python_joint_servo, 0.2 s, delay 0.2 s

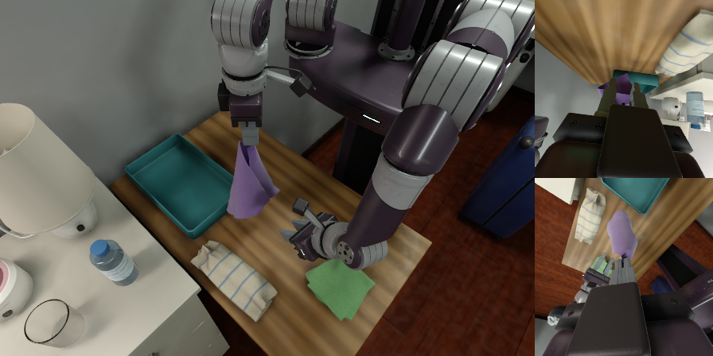R joints -22 31 -17 113 0 54 70, 422 -42 353, -1 -1 -100, -74 -68 2, 2. L joints 6 44 32 88 64 49 21, 426 75 134, -7 -68 -73, 100 -10 0, 28. Torso joints 805. Base. Camera 706 275 790, -43 -42 -80, -68 73 -2
right.servo_j([-0.390, 0.535, -0.292, 1.964, -0.008, 0.947, 1.222])
right.gripper.move(0.002)
left.servo_j([0.101, 0.764, 0.559, 1.538, 1.116, 0.849, 0.365])
left.gripper.move(0.028)
torso.move(0.805)
base.move(0.000, 0.000, 0.000)

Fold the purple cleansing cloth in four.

right.servo_j([-0.382, 0.539, -0.280, 1.955, -0.004, 0.935, 1.499])
left.servo_j([0.118, 0.747, 0.626, 1.557, 1.305, 0.866, 0.270])
